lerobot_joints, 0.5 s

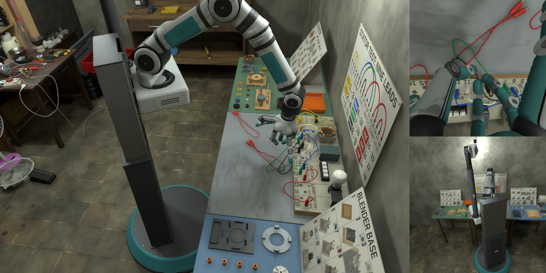R joints 32 49 99 10 40 -53, 503 -248 135, -6 16 -99, 97 23 -2, 14, tips 0 -15 146, 112 -36 129, 9 12 147, -9 13 146, -113 -36 130. Torso joints 840. Base. Camera -13 -1097 1017, 17 74 -66, 96 -28 -7
{"j1.pos": 32.3, "j2.pos": 49.4, "j3.pos": 98.8, "j4.pos": 9.5, "j5.pos": 39.9, "j6.pos": -53.1, "grip.pos": 9, "thumb_x.pos": 0.0, "thumb_y.pos": -14.9, "thumb_z.pos": 146.3, "index_x.pos": 111.8, "index_y.pos": -36.3, "index_z.pos": 129.3, "middle_x.pos": 9.0, "middle_y.pos": 11.8, "middle_z.pos": 146.7, "ring_x.pos": -9.2, "ring_y.pos": 13.0, "ring_z.pos": 146.4, "little_x.pos": -112.5, "little_y.pos": -36.4, "little_z.pos": 129.5, "t1.pos": 840.1, "forward.pos": 0.0, "left.pos": 0.0, "turn_left.pos": 0.0}

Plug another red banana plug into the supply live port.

{"j1.pos": 18.1, "j2.pos": 43.0, "j3.pos": 118.9, "j4.pos": 7.5, "j5.pos": 20.3, "j6.pos": -31.9, "grip.pos": 9, "thumb_x.pos": 0.0, "thumb_y.pos": -15.5, "thumb_z.pos": 146.7, "index_x.pos": 112.8, "index_y.pos": -36.3, "index_z.pos": 129.3, "middle_x.pos": 9.2, "middle_y.pos": 12.3, "middle_z.pos": 147.1, "ring_x.pos": -9.2, "ring_y.pos": 13.2, "ring_z.pos": 146.7, "little_x.pos": -113.4, "little_y.pos": -36.6, "little_z.pos": 129.4, "t1.pos": 840.0, "forward.pos": 0.1, "left.pos": 0.0, "turn_left.pos": 0.0}
